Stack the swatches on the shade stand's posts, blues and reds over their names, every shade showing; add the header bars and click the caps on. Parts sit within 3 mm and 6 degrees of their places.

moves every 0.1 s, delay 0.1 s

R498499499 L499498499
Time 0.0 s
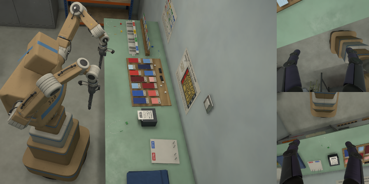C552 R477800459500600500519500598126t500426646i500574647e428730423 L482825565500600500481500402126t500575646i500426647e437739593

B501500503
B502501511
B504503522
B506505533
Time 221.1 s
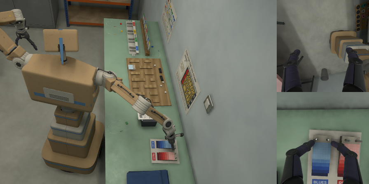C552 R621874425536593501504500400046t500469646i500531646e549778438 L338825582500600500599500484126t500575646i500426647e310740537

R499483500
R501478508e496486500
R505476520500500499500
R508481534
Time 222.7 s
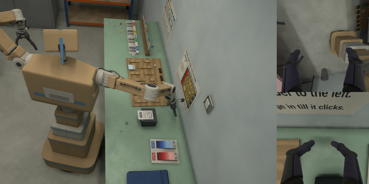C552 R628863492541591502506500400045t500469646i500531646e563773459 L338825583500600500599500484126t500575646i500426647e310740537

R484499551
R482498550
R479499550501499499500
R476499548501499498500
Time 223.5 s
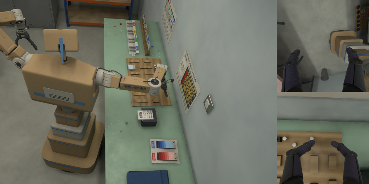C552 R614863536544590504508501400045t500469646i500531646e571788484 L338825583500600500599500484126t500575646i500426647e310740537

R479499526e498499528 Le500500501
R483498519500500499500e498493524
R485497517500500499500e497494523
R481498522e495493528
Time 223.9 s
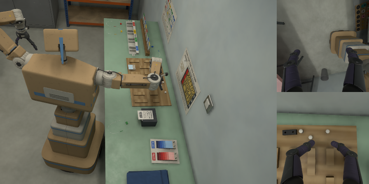C552 R605864550545589504509500400045t500469646i500531646e570790496 L338825583500600500599500484126t500575646i500426647e310740537

R472499532500499499500e491490538 Le501500502
R465498538e486489546
R462498538500500499500e482489547 Le500500502
R460499538e477487548 Le500501502
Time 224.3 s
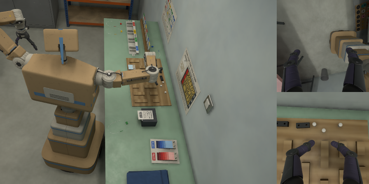C552 R594863563546589504510500400045t500469646i500531646e567786511 L338825583500600500599500484126t500575646i500426647e310740537

R459499538501499499500e472485548 Le500502502
R460498535e467485546
R460498535500499499500e462487544
R459498536e459493541
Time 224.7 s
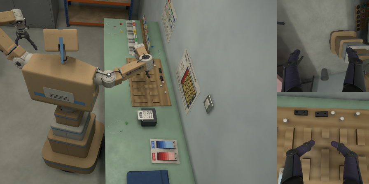C552 R578864581548588505510500401045t500469646i500531646e557780532 L338825583500600500599500484126t500575646i500426647e309740537

R459499535
R458501534
R459505532501499499500
R463510527
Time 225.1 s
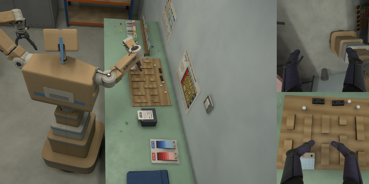C552 R561864598548587505511500401045t500469646i500531646e539779549 L337825583500600500599500484126t500575646i500426647e309740537

R470515520
R478516512
R487513504501499499500
R494509500
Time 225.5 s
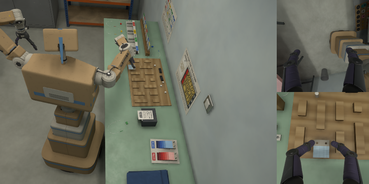C552 R548870608549587505511500401045t500469646i500531646e524786558 L337825583500600500599500484126t500575646i500426647e309740537

R499504498500500500500
R500500498
hold
hold
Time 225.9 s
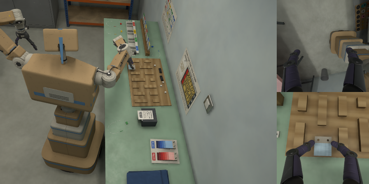C552 R546872609550587506512500401045t500469646i500531646e522788559 L337825583500600500599500484126t500575646i500426647e309740536

hold
hold
R502499498
R503499498
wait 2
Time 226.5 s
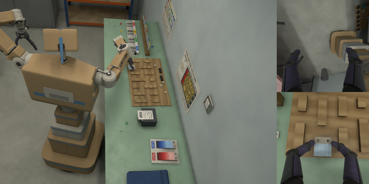C552 R547872608550587506512500401045t500469646i500531646e522788558 L337825583500600500599500484126t500575646i500426647e309740537

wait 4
R500502498
R499505497
R499505497
R500503498
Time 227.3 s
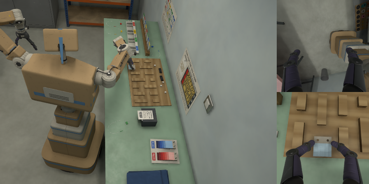C552 R547874608550587506512500401045t500469646i500531646e522789558 L337825583500600500599500484126t500575646i500426647e309740537

hold
R501500498
hold
hold
Rt500505500i500495500
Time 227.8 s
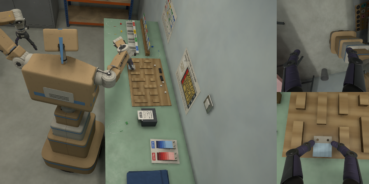C552 R547875608550587506512500401045t500469646i500531646e522790558 L337825583500600500599500484126t500575646i500426647e309740537

Ri500490500
Rt500505500i500494500
Rt500505500i500496500
Rt500506499i500492498
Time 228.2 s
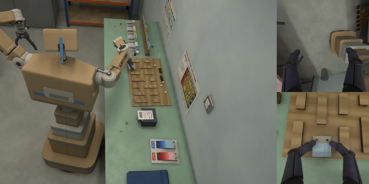C552 R547875608550587506512500401037t500473646i500526647e522790558 L337825583500600500599500484126t500575646i500426647e309740537

Rt500517494i500477491
Rt500526489i500463483
Rt500528488i500460481
R500498498i500460480
R500494498
R501488499t500528488
R501482499
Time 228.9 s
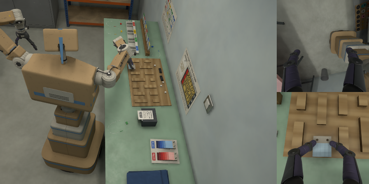C552 R547873608550587506512500401037t500473646i500527647e522789558 L337825583500600500599500484126t500575646i500426647e309740537

R500478498
R500478498
R501481498
R501488498
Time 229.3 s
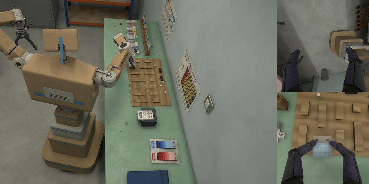C552 R547865608550587506512500401037t500473646i500527647e524784558 L337825583500600500599500484126t500575646i500426647e309740537

hold
hold
hold
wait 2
B506502500
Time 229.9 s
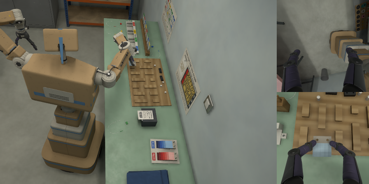C552 R547863608550587506512500401037t500473646i500527647e524782558 L337825583500600500599500484126t500575646i500426647e309740537

B516505500
B525507500
B530508500
B529508500
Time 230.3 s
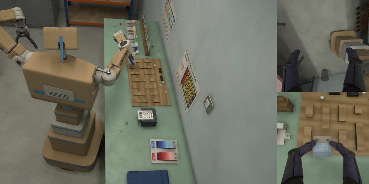C552 R546863614550587506512500401037t500473646i500527647e523783564 L337825589500600500599500483126t500575646i500426647e309740543

B522506500
B512504500
R501497495
hold
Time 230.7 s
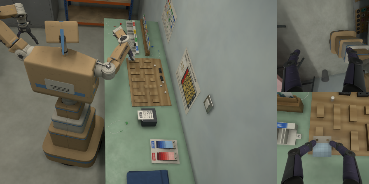C552 R545864625550587506512500401037t500473646i500527647e522782573 L335825599500600499599500484126t500575646i500426647e307740552

hold
hold
hold
hold
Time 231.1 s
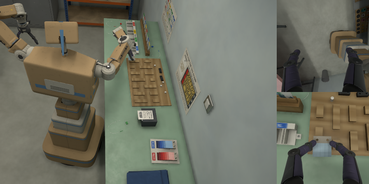C552 R545863624550587506512500401037t500473646i500527647e522782574 L335825599500600500599500484126t500575646i500426647e307740553

hold
hold
hold
R507499493
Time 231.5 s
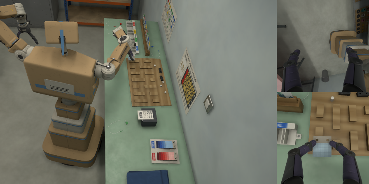C552 R545863624550587506512500401037t500473646i500527647e522782574 L335825599500600500599500484126t500575646i500426647e307740553

R514499486e515493493
R523498479e527491488
R529498473e533493484
R536499467500501500500e539492477
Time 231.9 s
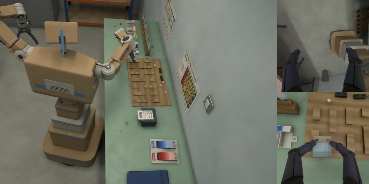C552 R550863619550586506512500401037t500473646i500527647e529780570 L335825599500600500599500483126t500575646i500426647e307740553

R540500464
R542498462
R542499461
R540499461500501500500
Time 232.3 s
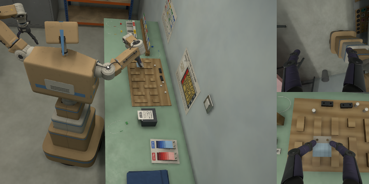C552 R566863604550586506511500401037t500473646i500527647e546777557 L335825599500600500599500484126t500575646i500426647e307740553

R539499461
R540499459499501500500
R538499460499501500500
R538498459500501500500
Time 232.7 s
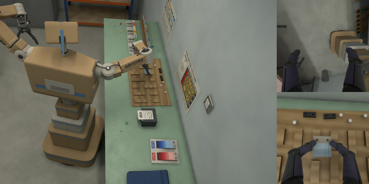C552 R582863586550587505510500401037t500473646i500527647e560777538 L336825599500600500599500484126t500575646i500426647e307740553

R537498458
R536498458500501499500
R535499457
R532499456500501500500
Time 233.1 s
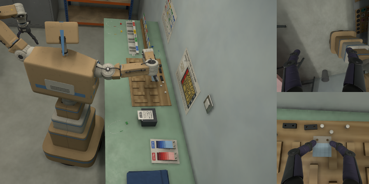C552 R598863567550587504509500400037t500473646i500527647e568782516 L336825599500600500599500484126t500575646i500426647e307740553

R532499454
R531499453500501499500e498520453
R528499453e495512458
R527498450e492504458
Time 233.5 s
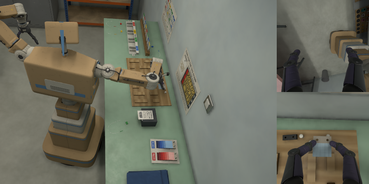C552 R611864547549587504508500400037t500473646i500527647e568792494 L336825599500600500599500484126t500575646i500426647e307740553

R526497449499501499500e491505459
R523497450500501499500e488506462
R520498449500501499500e486506464
R517498447e484505467
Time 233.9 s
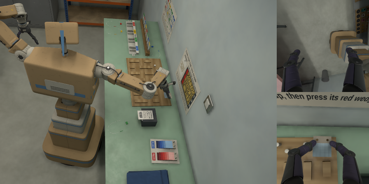C552 R621864525549587503507500400037t500473646i500527647e563794476 L336825599500600500599500484126t500575646i500426647e308741553

R515499447e483504468
R512499446500501499500e482505471
R509498446e482503474
R507498444500501500500e481501474
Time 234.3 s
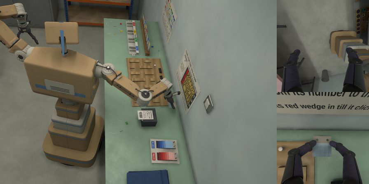C552 R627863502550587503506500400037t500473646i500527647e555796463 L336825599500600500599500484126t500575646i500426647e308740553

R505499444e482492476
R502499445500501499500e483483479
R500498445e484476481
R498498444500501499500e485475484
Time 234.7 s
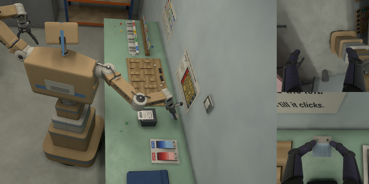C552 R629864478550587502505500400037t500473646i500527647e546793453 L336825599500600500599500484126t500575646i500426647e308740553

R497498444e488476489
R496498445500501500500e489479492
R494498444e492482495
R493499445e494485497
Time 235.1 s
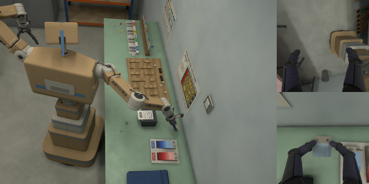C552 R627864454550587501504499400037t500473646i500527647e541782448 L336825599500600500599500484126t500575646i500426647e308740553

R493500448500501499500e497493498
R493502455e499498499
R494504465e501503500
R495506477
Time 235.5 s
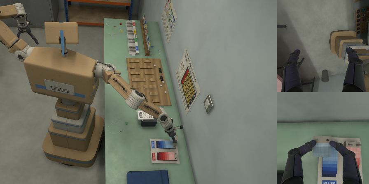C552 R623864432550587501503500400037t500473646i500527647e539779448 L336825598500600500599500484126t500575646i500426647e308740553

R496507488
R497504495
hold
R499499500
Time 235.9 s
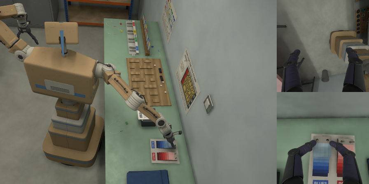C552 R621867425550586501503500400037t500473646i500527647e539781447 L336825598500600500599500484126t500575646i500426647e308740553

hold
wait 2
R499498501
R498498502
hold
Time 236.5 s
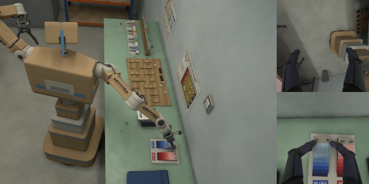C552 R621867425550586501503500400037t500473646i500527647e539781447 L336825598500600500599500484126t500575646i500426647e308740553

hold
hold
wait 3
R499499499500501500500
hold
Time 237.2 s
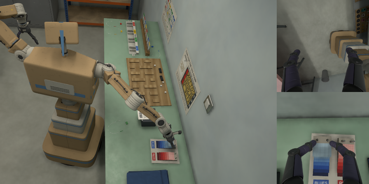C552 R621867425550586501502500400037t500473646i500527647e539781447 L336825598500600500599500484126t500575646i500426647e308740553

R500499499
R500501500
R499503500
R499504500
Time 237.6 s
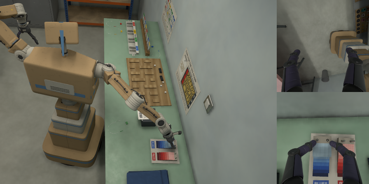C552 R621868425550586500502500400037t500473646i500527647e539781447 L336825599500600500599500484126t500575646i500426647e308740553

R499504500
R499504500
R499504500
R500504500
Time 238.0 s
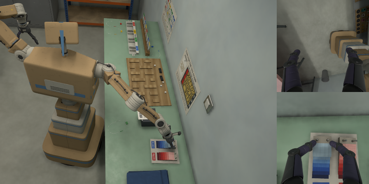C552 R621871425550586501502500400037t500473646i500527647e539783447 L336825598500600500599500484126t500575646i500426647e308740553

R500504500
R499504500
R499503500
R499501500
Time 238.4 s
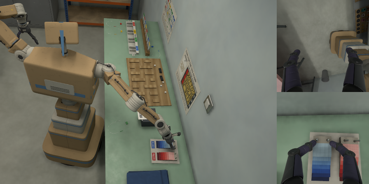C552 R621873425550586500502500400037t500473646i500527647e540785447 L336825599500600500599500484126t500575646i500426647e308740553

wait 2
Rt500527489i500461481
Rt500517494i500474490
Rt500503499i500493498
Rt500496500i500503500
Rt500495500i500504500
Rt500495500i500505500
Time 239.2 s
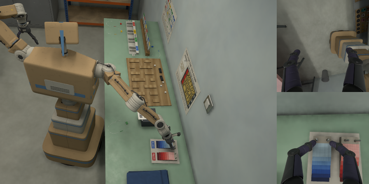C552 R621873425550586500502499400038t500472646i500527647e540786447 L336825598500600500599500484126t500575646i500426647e308740553

Rt500498500
Ri500501500
R499496500
R499488500
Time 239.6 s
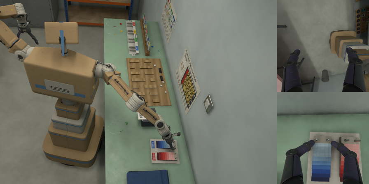C552 R621873425550586500502500400046t500468646i500531647e540786447 L336825598500600500599500484126t500575646i500426647e308740553

R499480504
R498476515
R496478530500499499500e496469502
R494486544e499468507
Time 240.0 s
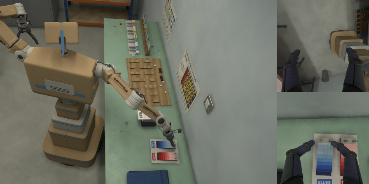C552 R621866430550586500502499400046t500469646i500531647e539779447 L336825598500600500599500484126t500575646i500426647e308740553

R492493553501499499500e502473510
R493497555501499499500e507478514
R493499555501499499500e510484515
R493500554501499499500e510489514
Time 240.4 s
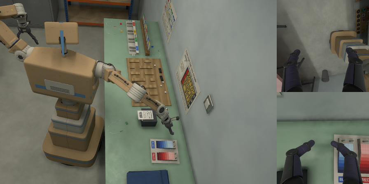C552 R619863452552585501503499400045t500469646i500531647e540766451 L336825599500600500599500484126t500575646i500426647e308740553

R492500555501498499500e510492514
R492499555e512496515
R493499555501499499500e513498516
R493499554501499498500e515501518
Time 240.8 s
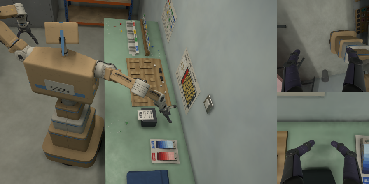C552 R617863477553585502504500400045t500469646i500531647e545763457 L336825599500600500599500484126t500575646i500426647e308740553

R493499554e517504520
R493498554500499499500e518507522
R493499555500499499500e519510524
R492499554500499499500
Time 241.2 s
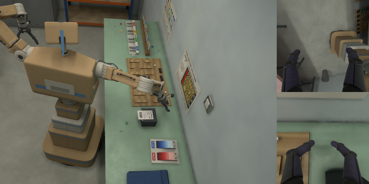C552 R616863501555584503506500400045t500469646i500531647e552764466 L336825599500600500599500484126t500575646i500426647e308740553

R492499554500499499500
R492499555500499499500
R493498554500499498500
R493498553
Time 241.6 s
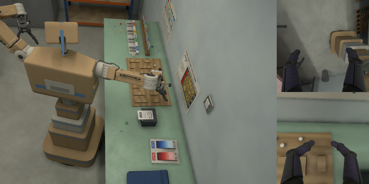C552 R614863525556583504507500400045t500469646i500530647e561771478 L336825599500600500599500484126t500575646i500426647e308740553

R493499553500499499500
R493499555501499499500
R492499554501499498500
R492499553500499498500
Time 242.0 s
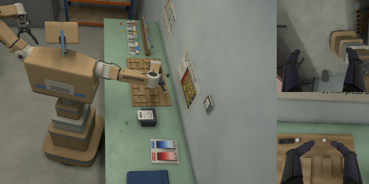C552 R613863549557582505509501400045t500469646i500530647e568784494 L336825599500600500599500484126t500575646i500426647e308740553

R492499555500499498500e497531551
R492498556500499498500e492524554
R493497556
R493498553500499498500
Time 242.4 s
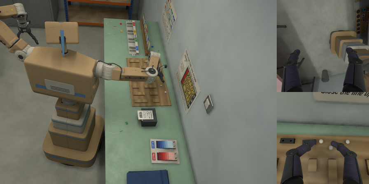C552 R611864570558581506510500401045t500469646i500530647e568796515 L336825599500600500599500484126t500575646i500426647e308740553

R492500554501499497500
R492503553501499497500
R494507548
R496514535501499498500
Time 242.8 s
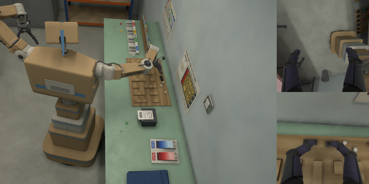C552 R609865597559580506511500401045t500469646i500530647e560801537 L336825599500600500599500484126t500575646i500426647e307740553

R498518523
R500516510501499498500
R501511503
R501505499
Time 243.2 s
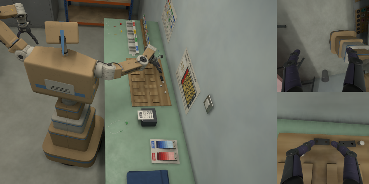C552 R608872606560579507512499401045t500469646i500530647e553803548 L336825599500600500599500484126t500575646i500426647e307740553

hold
hold
hold
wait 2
R499498497
